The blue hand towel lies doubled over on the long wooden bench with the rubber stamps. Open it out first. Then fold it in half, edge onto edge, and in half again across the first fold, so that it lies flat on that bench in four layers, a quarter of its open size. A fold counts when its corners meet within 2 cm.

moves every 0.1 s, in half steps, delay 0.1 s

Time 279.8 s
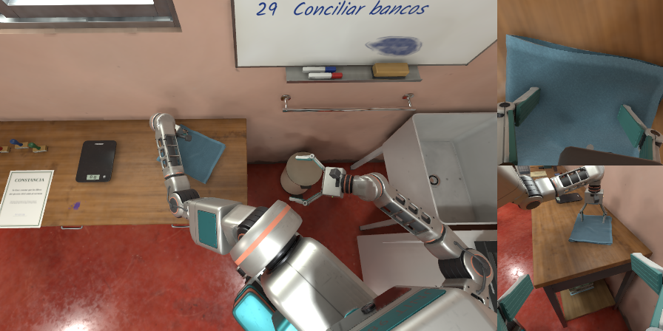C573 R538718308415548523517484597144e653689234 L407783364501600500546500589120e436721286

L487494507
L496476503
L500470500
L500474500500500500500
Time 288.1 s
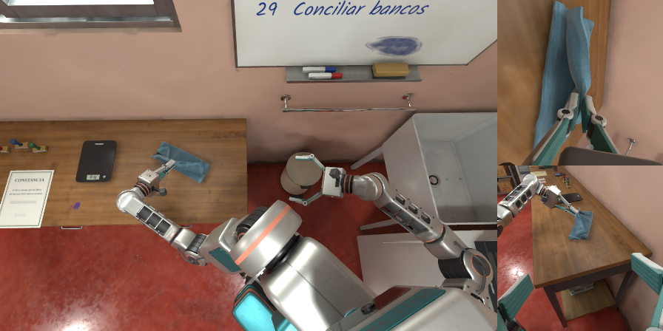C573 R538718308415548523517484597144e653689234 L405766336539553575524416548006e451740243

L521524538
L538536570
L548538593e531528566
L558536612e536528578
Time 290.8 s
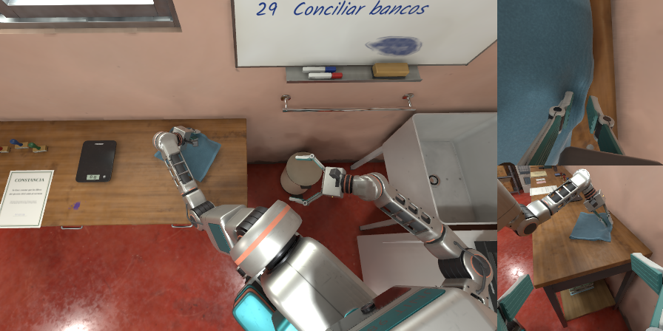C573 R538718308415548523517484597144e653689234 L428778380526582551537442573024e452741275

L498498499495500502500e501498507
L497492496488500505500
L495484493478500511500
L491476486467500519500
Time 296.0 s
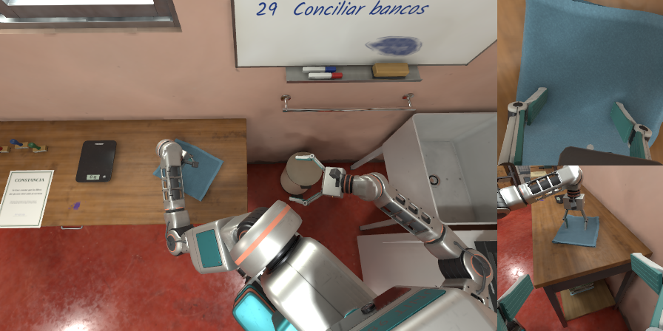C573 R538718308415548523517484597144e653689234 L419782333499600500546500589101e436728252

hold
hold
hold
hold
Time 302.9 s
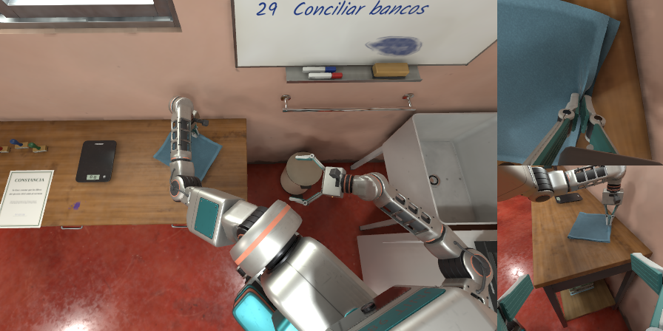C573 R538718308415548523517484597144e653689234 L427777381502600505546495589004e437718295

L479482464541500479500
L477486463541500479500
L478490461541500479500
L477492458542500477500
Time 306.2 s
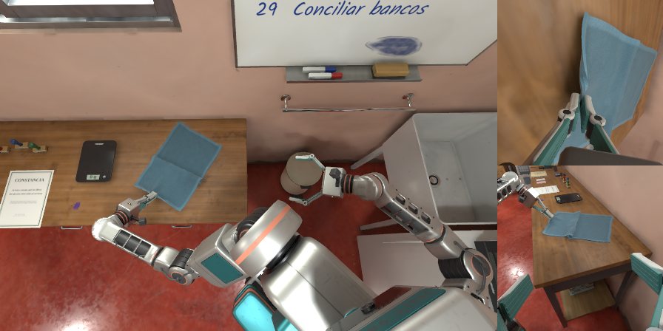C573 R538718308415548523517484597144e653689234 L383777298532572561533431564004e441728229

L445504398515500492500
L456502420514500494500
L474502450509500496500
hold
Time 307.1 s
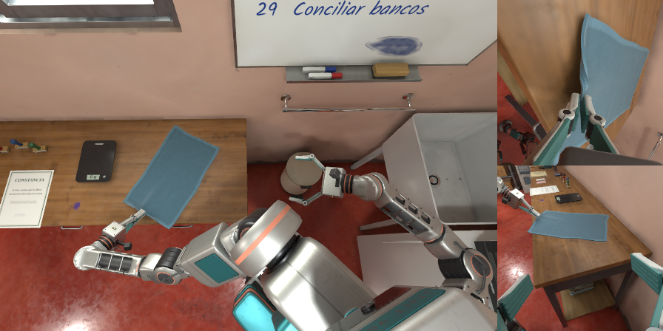C573 R538718308415548523517484597144e653689234 L373778280535565567530424558004e432717230

L500500500500500500525
hold
hold
hold
L499498497
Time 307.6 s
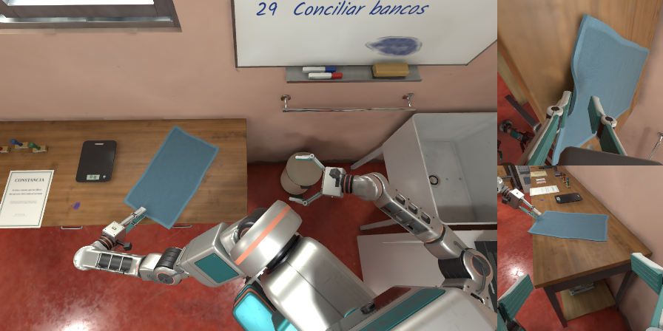C573 R538718308415548523517484597144e653689234 L373778280535565567530424558029e432717230

L492490482496500503500
L483478468491500504500
L483456468485500508500
L491438484481500510500
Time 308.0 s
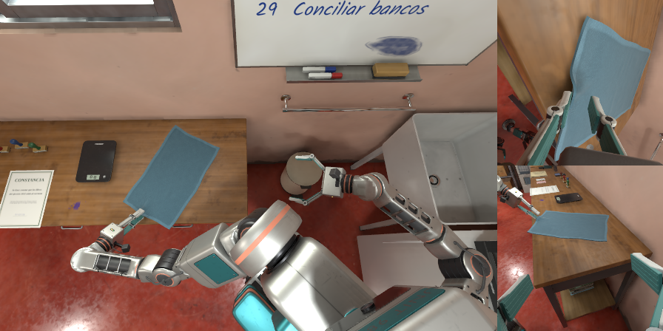C573 R538718308415548523517484597144e653689234 L371775276534568565531427560029e432715228

L507426513477500513500
L524424544478500511500e524500454
L544442580482500508500e525514475
L558462608e520524497
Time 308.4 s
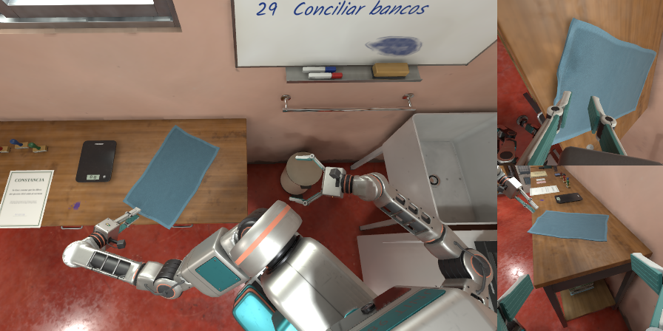C573 R538718308415548523517484597144e653689234 L373763281529578556536437569029e435715220

L567480629495500502500e518532514
L571488640496500503500e511534526
L575492644495500502500e506532540
L580494649494500503500e500530547
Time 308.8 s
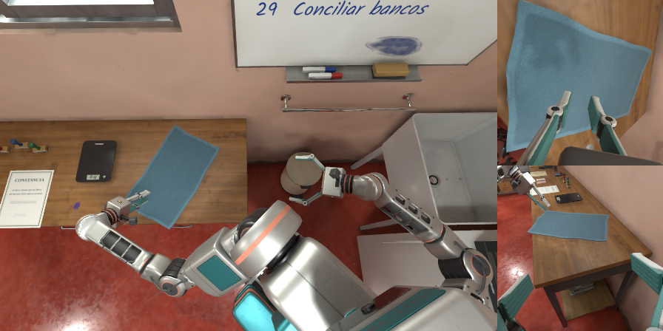C573 R538718308415548523517484597144e653689234 L384761302527580553537441572029e437720223

L581498650488500505500e492522557
L583502651484500509500e485514567
L584506649477500513500e474502579
L586508650474500515500e466492593
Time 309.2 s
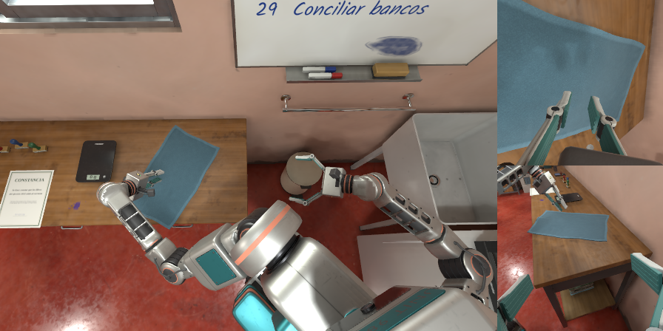C573 R538718308415548523517484597144e653689234 L396761323525585547539447575029e436723230

L584512649468500517500e457478611
L585516647466500518500e454466629
L583522646462500521500e456454651
L581530645459500521500e465446672
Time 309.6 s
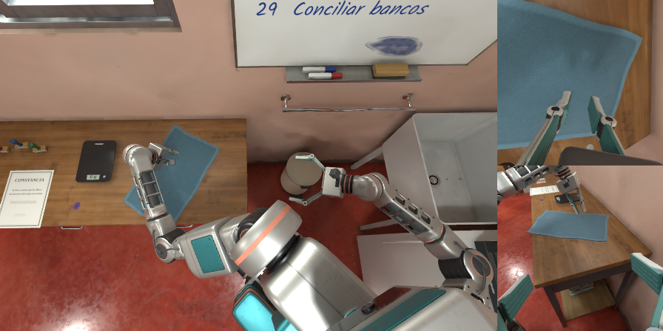C573 R538718308415548523517484597144e653689234 L409763347517594531543465583029e430720247

L577548641458500523500
L569562630457500522500
L555566606461500522500
L537558579469500520500
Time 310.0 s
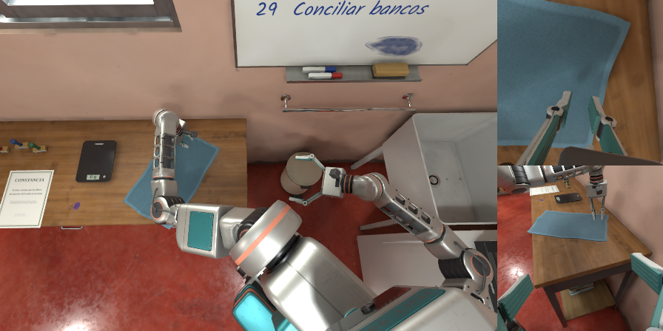C573 R538718308415548523517484597144e653689234 L423772371504600504546495589029e427708284

L519538546482500513500
L508520520
hold
L502502501500500500500
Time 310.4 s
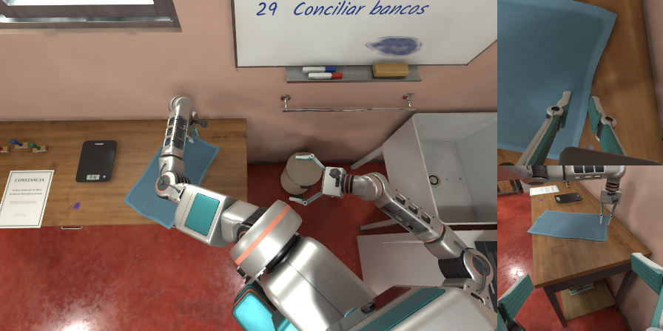C573 R538718308415548523517484597144e653689234 L425777377498600496546505589029e430705296

hold
hold
L500500500
L500502500
L504506502
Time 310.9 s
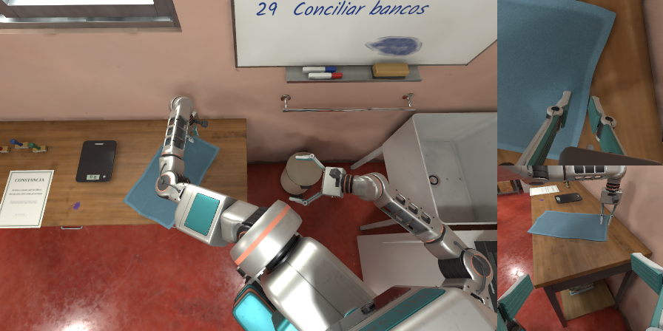C573 R538718308415548523517484597144e653689234 L425777377498600496546505589029e430705296

L505510503
L507512504
L504514505
L503514504
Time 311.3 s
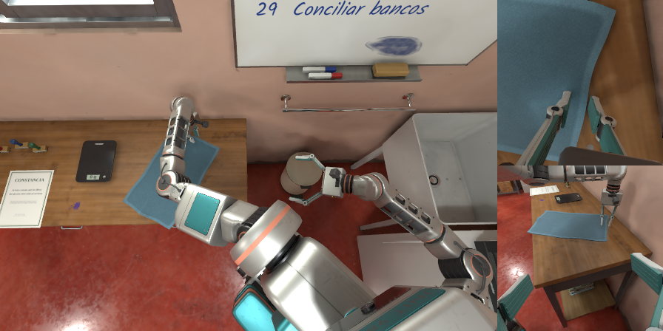C573 R538718308415548523517484597144e653689234 L426779377498600496546505589029e430705296

L502514501
L502512501
L501512498
L500512500
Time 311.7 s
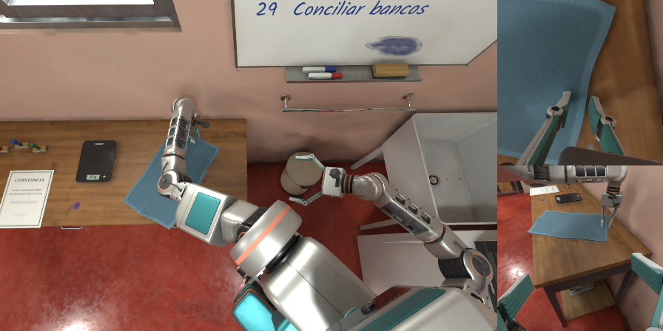C573 R538718308415548523517484597144e653689234 L426781378498600496546505589029e431706297

L500514500
L500500500
hold
hold
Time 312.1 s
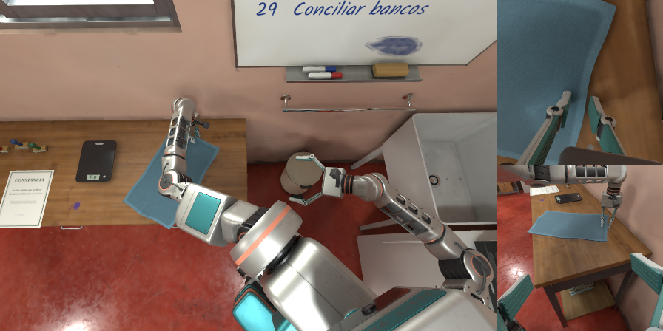C573 R538718308415548523517484597144e653689234 L426781378497600496546505589029e431706297

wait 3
L500504500
L500504500
L506506510
L511504522
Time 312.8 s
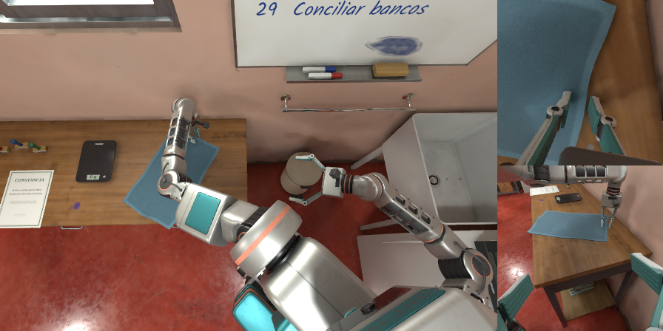C573 R538718308415548523517484597144e653689234 L427781378498600496546505589029e431706297

L515504531
L518504534
L513504527
hold
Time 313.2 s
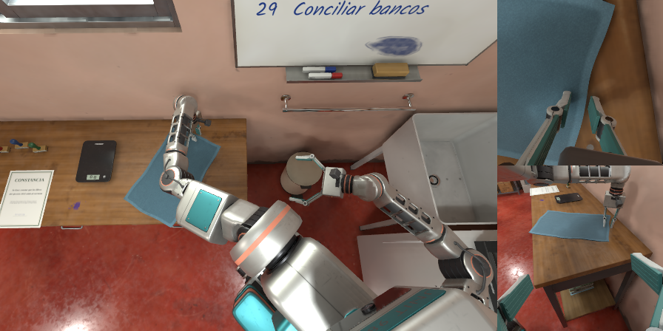C573 R538718308415548523517484597144e653689234 L428781381497600495546506589029e433705301

hold
hold
hold
L502504501501500498471
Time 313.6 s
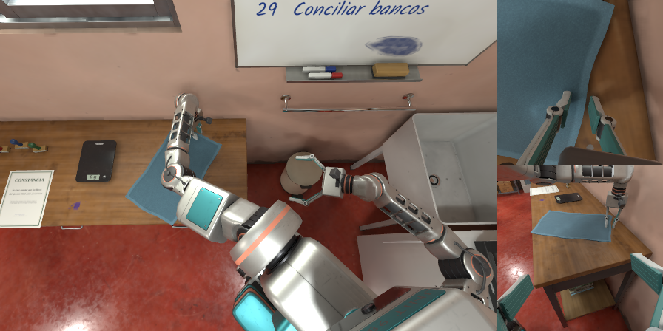C573 R538718308415548523517484597144e653689234 L429781383497600495546505589029e434705303

hold
hold
hold
hold
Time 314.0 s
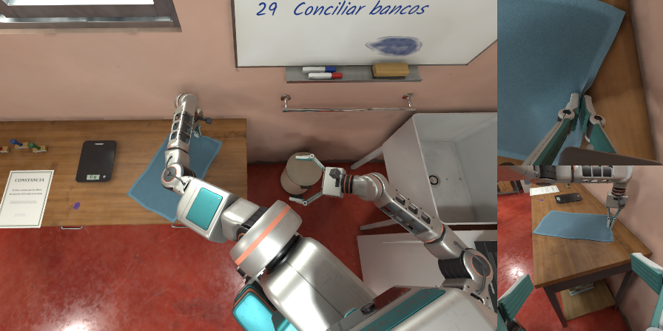C573 R538718308415548523517484597144e653689234 L429782383498600495546505589004e434705303

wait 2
L499488497509500496500
L498474495516500491500
L495462488528498485500
L490454481534498482500
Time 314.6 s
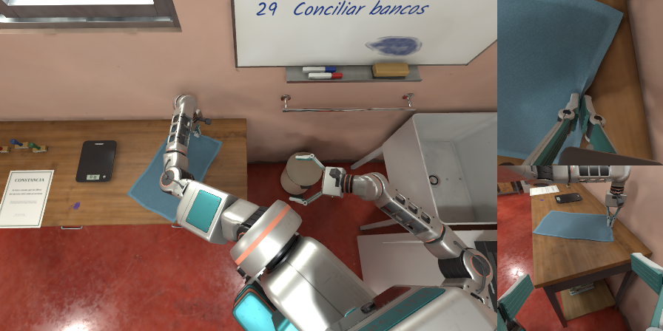C573 R538718308415548523517484597144e653689234 L429779382502600502546497589004e431707297

L485456474541498479500
L482462470543500478500
L479472464543500478500
L476480460543500478500
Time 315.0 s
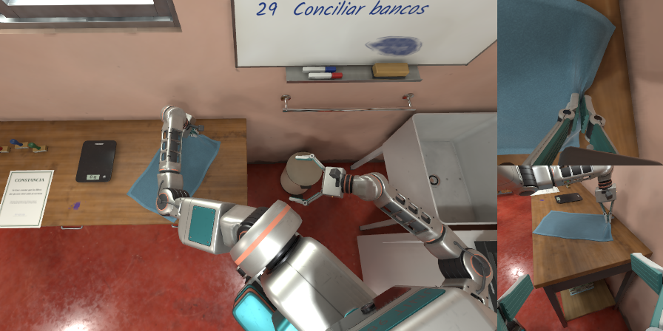C573 R538718308415548523517484597144e653689234 L427773379512597522544475586004e429713283

L474490455543500478500
L473498449546500477500
L468504440546500477500
L464506431545498479500e562570401
